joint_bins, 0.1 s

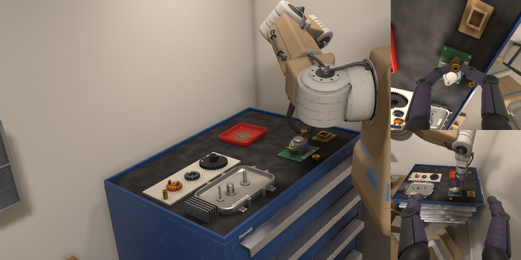R joints 157 9 -106 137 -34 -21 -90, 313 56 325, 57 65 -50, 75 -66 0, 126, tips 0 -74 146, 0 74 147. L joints 109 9 -131 62 -64 34 -147, 502 228 65, 0 0 -100, -35 -94 0, 17, tips 0 17 145, 0 -17 146. Torso joints 589. Base. Camera -777 462 634, 92 6 -39, 3 -99 -10

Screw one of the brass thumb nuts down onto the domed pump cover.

128 128 128 128 128 128 128 255 128 128 128 128 128 128 126 130 136 127 121 122 154 46 128 129 128 128 127 128 128 128 128 128
